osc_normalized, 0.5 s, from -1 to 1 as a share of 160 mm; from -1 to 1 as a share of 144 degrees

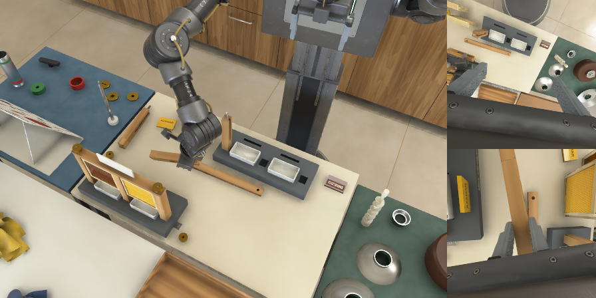R 503 -293 144, -24 -32 -92, -96 -9 28, 25. L 317 20 579, 0 0 -100, 0 100 0, 110. Base. Camera 1123 95 1210, -54 -22 -82, -36 93 -1

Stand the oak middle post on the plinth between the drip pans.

[-0.352, 0.433, 0.534, 0.172, 0.107, 0.093, 0.99, 0.000, 0.000, 0.000, 0.000, 0.000, 0.000, -1.00, 0.000, 0.000, 0.000]
